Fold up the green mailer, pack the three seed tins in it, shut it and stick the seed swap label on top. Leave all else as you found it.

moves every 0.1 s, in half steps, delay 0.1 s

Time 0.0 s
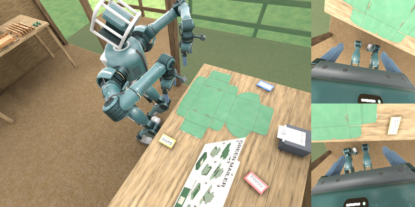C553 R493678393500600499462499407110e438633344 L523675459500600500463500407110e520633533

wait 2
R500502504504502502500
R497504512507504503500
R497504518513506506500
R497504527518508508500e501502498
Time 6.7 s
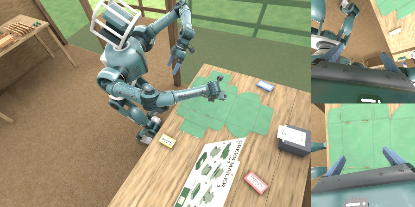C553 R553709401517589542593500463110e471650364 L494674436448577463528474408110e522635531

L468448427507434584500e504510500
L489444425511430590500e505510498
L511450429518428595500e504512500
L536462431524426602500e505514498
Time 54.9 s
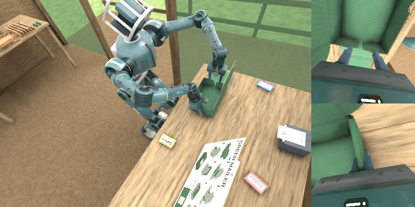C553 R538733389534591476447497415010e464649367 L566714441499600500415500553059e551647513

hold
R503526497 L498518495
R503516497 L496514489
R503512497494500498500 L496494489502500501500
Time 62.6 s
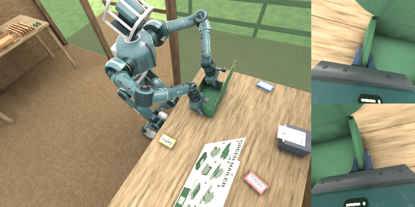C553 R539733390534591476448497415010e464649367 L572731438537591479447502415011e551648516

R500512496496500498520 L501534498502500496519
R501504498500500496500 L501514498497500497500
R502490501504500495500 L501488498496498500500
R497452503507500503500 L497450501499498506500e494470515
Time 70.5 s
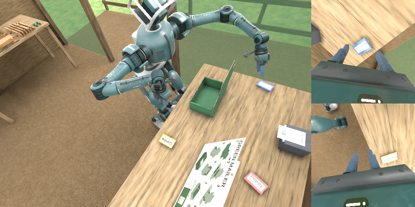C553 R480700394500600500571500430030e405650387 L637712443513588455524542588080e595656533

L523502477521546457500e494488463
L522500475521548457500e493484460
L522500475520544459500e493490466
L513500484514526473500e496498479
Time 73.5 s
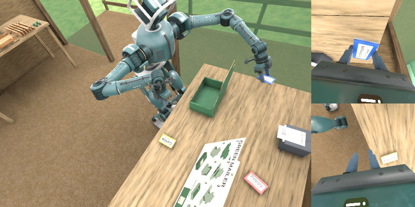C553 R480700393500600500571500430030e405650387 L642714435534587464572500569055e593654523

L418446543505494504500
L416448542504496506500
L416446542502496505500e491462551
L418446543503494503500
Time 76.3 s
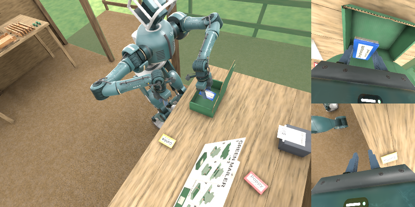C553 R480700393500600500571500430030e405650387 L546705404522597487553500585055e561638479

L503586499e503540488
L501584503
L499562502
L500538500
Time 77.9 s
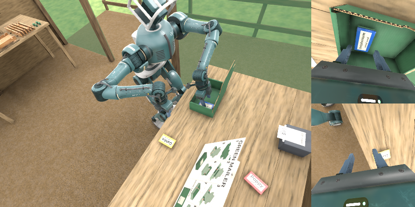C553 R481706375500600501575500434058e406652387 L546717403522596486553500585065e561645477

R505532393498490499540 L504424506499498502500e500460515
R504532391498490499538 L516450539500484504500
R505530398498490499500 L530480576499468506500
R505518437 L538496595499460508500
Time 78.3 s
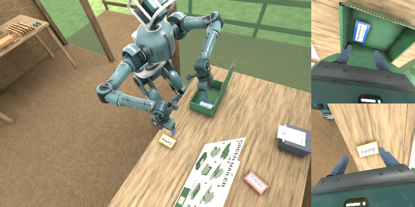C553 R481713352500600501580500440094e412653384 L548704409521597488546501589065e563636482

R501504478497498501500 L540498600499460508500e553472575
L539496597501460507500e545474576
R500500500 L536496598501460507500e542480579
L537500596500460509500e540486583
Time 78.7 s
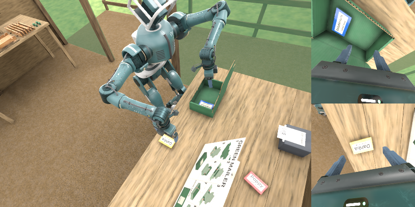C553 R481714347500600500581500442110e416653383 L556703430518598493517504598065e575630498

L539498597500460509500e538490588
L536498598500460509500e533494590
L536498598501460507500
L537498596501460507500
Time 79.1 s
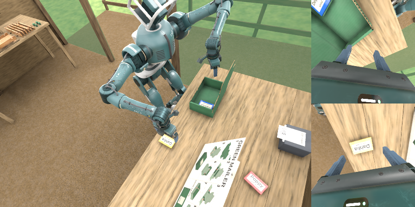C553 R481714347500600500581500442110e416653383 L564702451513599496487505599065e583628517

L537498596500460509500
L537498596499460508500e510512607
L535496596501460507500
L535496596501460507500
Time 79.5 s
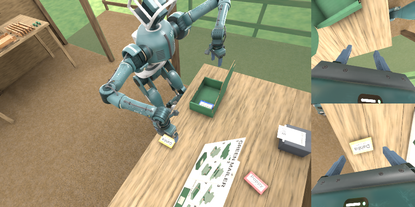C553 R482714347500600500581500442110e416653383 L573702472508600499458504591065e587630540

L536496594500460509500e500556611
L538496595500460509500
L534498589501462507500
L520498554501478503500
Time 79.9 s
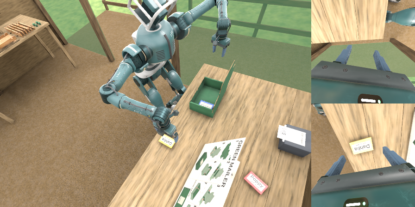C553 R482714347500600500581500442110e416653383 L580701492501600499433501575065e587641564

L507500518502492501500
hold
hold
R497532503500498500500
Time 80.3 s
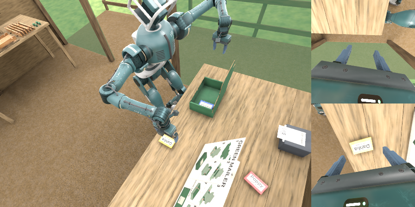C553 R481714347500600500581500442110e416653383 L582700496500600500428500570065e585645572

R494564504e496516498
R491574505e499518497 L500500500
R494568504500498500500e501514498
R497560503
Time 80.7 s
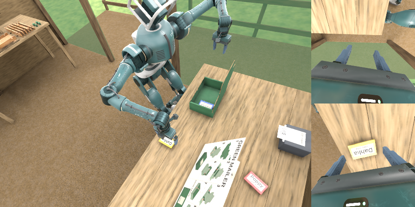C553 R480727348500600500582500443110e416656382 L582701496500600500428500570065e585645571

R500550500
R500530500
hold
hold
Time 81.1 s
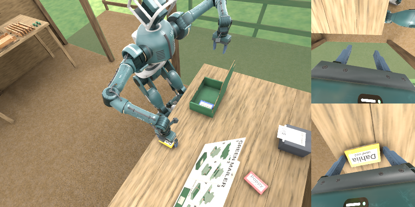C553 R480735348500600500582500443110e417659382 L582700496500600500428500570065e585645572

R500498500500500500471
hold
hold
hold
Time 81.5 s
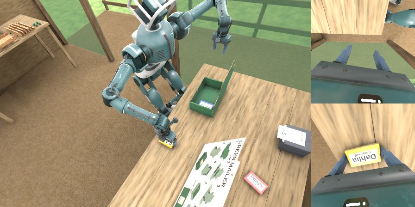C553 R480735348500600500582500443092e417659382 L582700497500600500428500570065e585645572

hold
hold
hold
R500500500500500500490
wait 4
R500456500
R503414503
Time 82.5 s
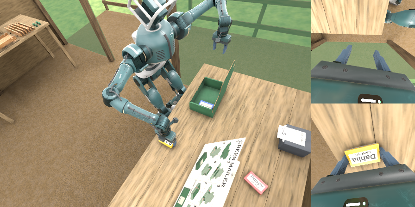C553 R480734348499600500582501443089e417659382 L582701496500600500428500570065e585645572

R521414522
R542444544e518472499
R559466560500498500500
R568474571
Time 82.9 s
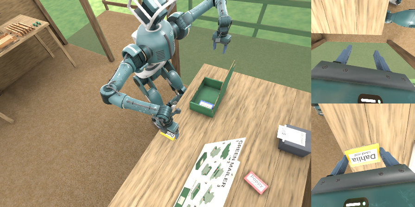C553 R486719354500600500582500443089e417654382 L582701497500600500428500570065e585645572

R571478577
R571482577502498501500
R572482575e561478496
R571480577e565472500
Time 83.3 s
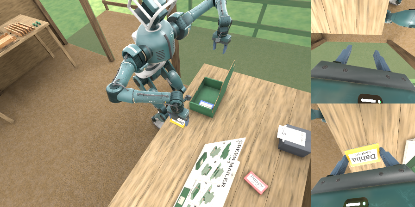C553 R502714370500600500583500444089e427650381 L582700497500600500428500570065e585645572

R571478577
R571480577501498498500
R572482575
R572480575502498501500e579480514
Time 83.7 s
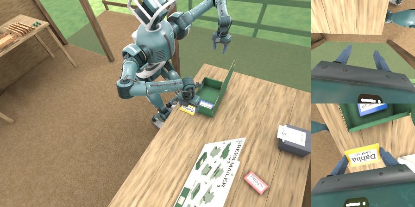C553 R518710387500600500584500445089e441645381 L582701497500600500428500570065e585645571

R572480575e583480520
R572482575e580482526
R571492577501498498500e579488530
R573498577e582494533
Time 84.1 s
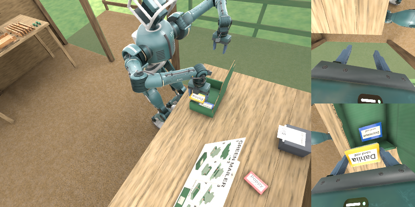C553 R534706403499600500584501446089e459641386 L582701497500600500428500570065e585645571

R571502577500498500500e582500538
R571502577e581504544
R571502577e578502551
R570504574501498498500e575506554
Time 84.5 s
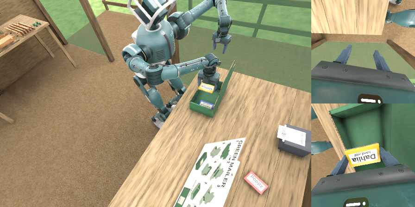C553 R549706420499600500585501447089e477641394 L582701497500600500428500570065e585645571

R554524556e556516542
R533548534
R514570513
R505580504
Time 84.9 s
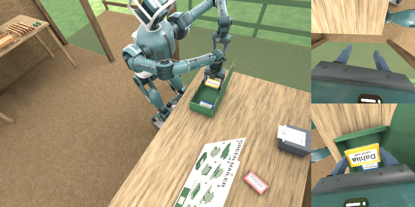C553 R560713430500600500585500447089e490644403 L582701497500600500428500570065e585645572

R500586500e512542498
R500582500e512534503
R500560500e506530501
R499536497500500500510e504522500
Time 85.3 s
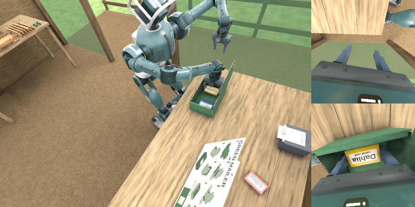C553 R560731430500600500585500448089e493653403 L582700497500600500428500570065e585645572

R499516497
hold
hold
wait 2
R500464500 L498486495497494501540
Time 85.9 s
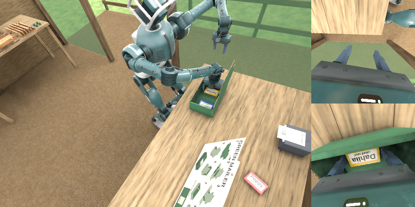C553 R560734430500600500585500448099e494656403 L582701497500600500428500570065e585645572

R500430500 L494470489496486500540
R500414500 L491464485494482499540
R499416502e491452505 L491464485493482501534
R499418502 L493466486495484502500
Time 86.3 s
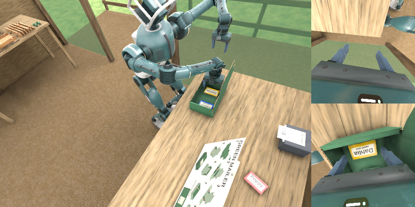C553 R560722430500600500585500447099e492650403 L581695495500600497423502563085e585643571

R492424499 L491466485495484502500
R460450481500504500500 L491466485493482501500
R428478465500506500500e433472454 L493464486493482501500
R412490456500506500500 L491464485495484502500
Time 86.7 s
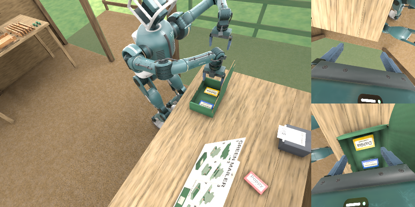C553 R556707429500600500584500446099e487642401 L579688492499600492415503553110e584641570

R411492455499508502500 L491466485495484502500
R410494457499508502500 L491466485495484502500e493478495
R410494457500508500500 L493466486494482499500
R408494456500508500500e405494468 L493466486494482499500
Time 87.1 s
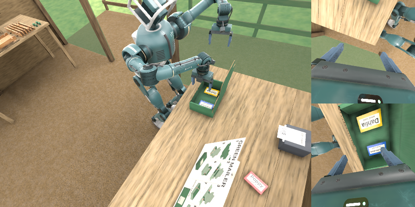C553 R537705419500600500581500442099e469638390 L577680488498599488409504542110e583637569

R409492454499506502500e403496473 L493468486495484502500
R410492457501506503500e404500480 L495480491
R411494455501508503500
R409494454499508502500 L500500500500500500500
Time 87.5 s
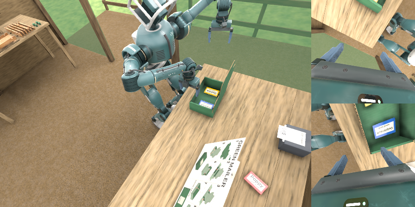C553 R517703410501600500578500438099e447638384 L576674486499599484405504532110e582634568

R410492457500506500500
R410492457500506500500
R410492457499508502500e397522512
R411492455499508502500
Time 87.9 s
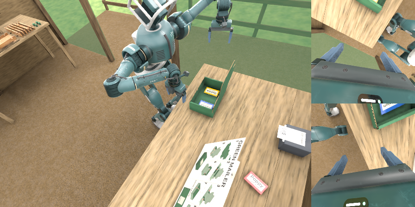C553 R497702401501600500575500434099e424643383 L576674486499599484405504531110e582634568

R417494460499506502500
R446498474499504502500
R482498490
hold
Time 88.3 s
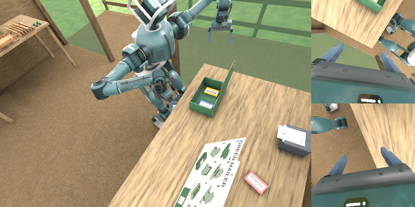C553 R481701393501600500572500430099e406649387 L575674486499599484405504532110e582634568

hold
L500498500
R500492500e500490500 L500490500e500492500
R500478500e500474500 L500476500e500478500
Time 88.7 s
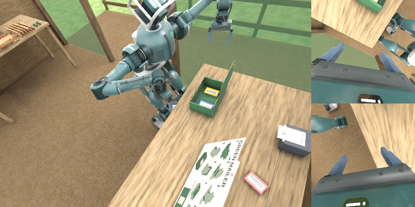C553 R481700393500600500572500430099e406649387 L576674486499599484405504532110e582634568

R500462500e500462500 L500462500e500464500
R500450500e502458501 L500452500e498456499
R500450500e502458501 L500452500e498458499
R500460500e500462500 L500460500e500462500
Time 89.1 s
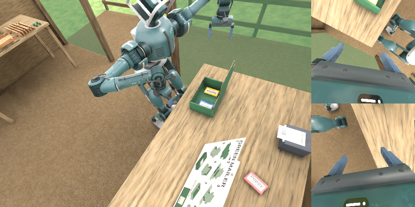C553 R481693393500600500571500430099e406642387 L576666486499599484405504532110e582627568

R500464500e501462498 L500462500e500462500
R500462500e501462498 L500462500e500462500
R500460500e500460500 L500462500e500462500
R500464500e500462500 L500464500e500462500
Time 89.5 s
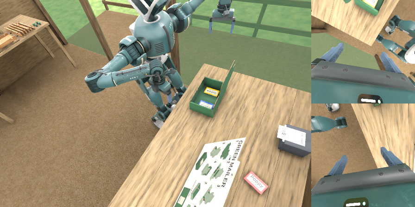C553 R481684393500600500572500430099e406634387 L576657486499599484405504532110e582618568

R500466500e500462500 L500464500e500462500
R500476500e500466500 L500474500e501466503
R500488500 Le501482503
hold
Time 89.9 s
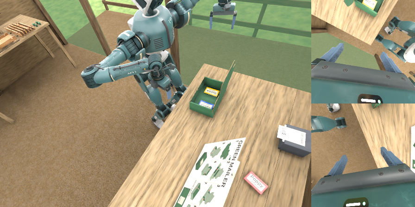C553 R481677393500600500572500430099e406625387 L576650486499599484405504532110e582610568

hold
hold
hold
B500499499
B502498493
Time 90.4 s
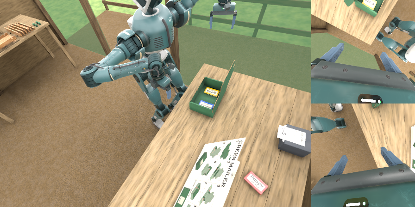C553 R481676393500600500572500430099e406625387 L576650486499599484405504532110e582610568

R500500500 B506495481
B510491468
B514487457
B517484447
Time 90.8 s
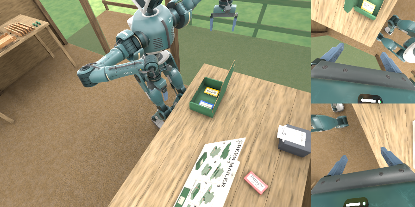C553 R475676390500600500568500426099e400625388 L575650478498599484407504537110e586610559

B519481438
B521479431
B523478427
B524477424
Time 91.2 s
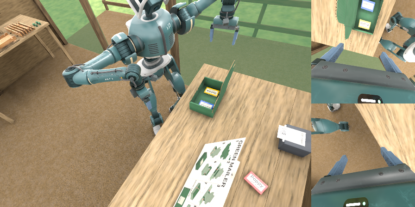C553 R454676379500600500553500415099e380625391 L568650447495599485415504553110e593610526

B523477423
B522478425
B521479430
B520481436
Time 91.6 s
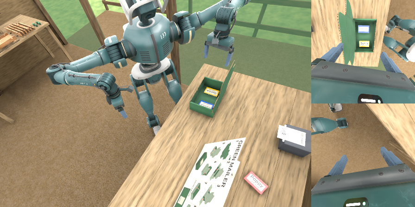C553 R425676372500600500533500405099e355625400 L551650412492599486429504571110e594610482

B517484444
B514487454
B511490465
B508493477
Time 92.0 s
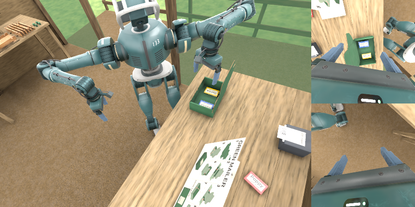C553 R402676371500600500516500401099e339625411 L534650388490599488443504582110e588610450

B504497489
B502499493
B506500486
B512500473
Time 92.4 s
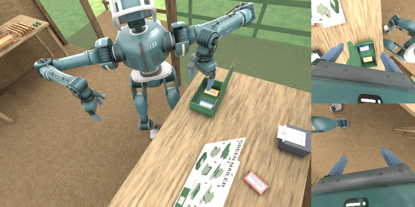C553 R396676371500600500511500401099e334625414 L528650383489599488447504585110e585610442

B517499460
B522499449
B526499440
B529498433
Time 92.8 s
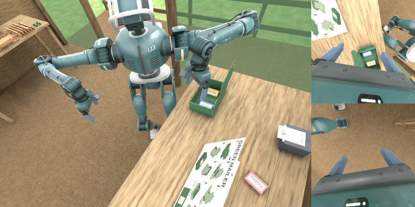C553 R386676372500600500500500400099e330625421 L519650369488599489456504590110e582610421

B531497428
B532497424
B533498422
B532498423
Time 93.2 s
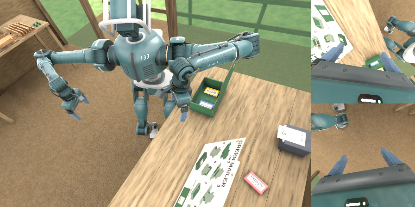C553 R368676376500600500478500402099e323625436 L497650345486599492477504597110e570610382

B531498427
B529498433
B526498441
B522498449
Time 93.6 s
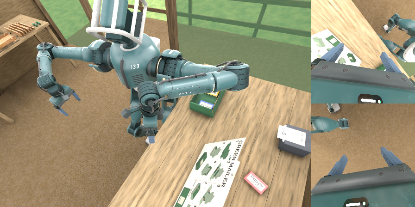C553 R350676385500600500457500409099e320625453 L469650325485599496499504600110e549610346

B517499459
B512500471
B507500483
hold
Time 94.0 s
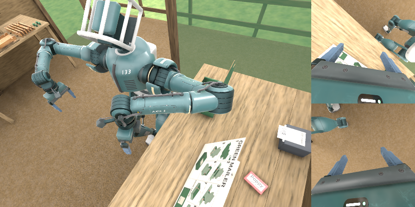C553 R340676391500600500446500416099e320625463 L451650317484599498512504599110e533610328

hold
hold
hold
hold
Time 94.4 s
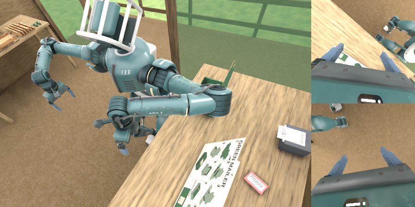C553 R340676392500600500445500416099e320625464 L450650317484599498513504599110e531610326

hold
hold
L542502488499494502500
L585504476500488504500
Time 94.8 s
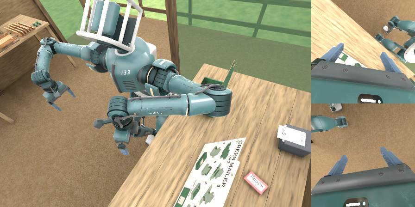C553 R340676392500600500445500416099e320625464 L450650317484599498512504599110e531610326

L604504471502486505500
L601504472500486504500
L600504471500486504500
L601504472500486504500
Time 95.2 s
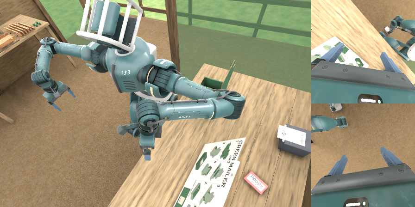C553 R340676392500600500445500416099e320625464 L472651310480598496502504600110e546627333

L601504472499486502500
L599502473499486502500
L580502476501488503500e521542531
L563502481501490503500e520518530
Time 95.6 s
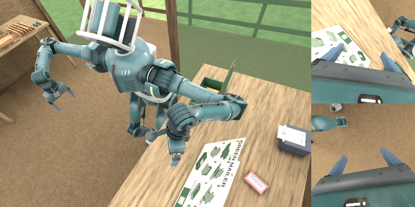C553 R340676392500600500445500416099e320625464 L493651305477597494491504600110e554643341

L555502484500492500500e520504530
L561500485500492500500e519500532
L579500479499490502500e523500543
L595500476500488504500e523496547
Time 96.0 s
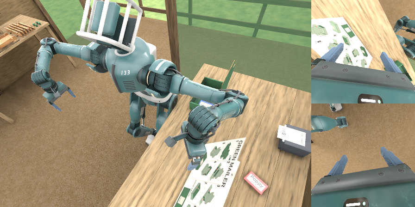C553 R340676392500600500445500416099e320625464 L506652301476597493485503599110e558646347

L602500475500486504500e520492544
L602498476500486504500e516488538
L600498476500486504500e513480530
L600498476500486504500e510476526
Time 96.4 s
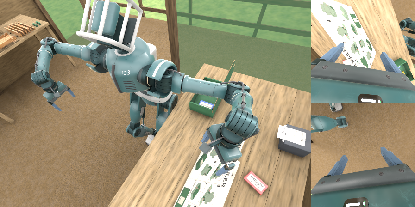C553 R340676392500600500445500416099e320625464 L529652295472596491475502597110e562644357

Re501496498 L602500476498488504500e507470520
L599504477498488504500e505464519
L598518486501488503500e504464521
L595530491501490503500e503460523
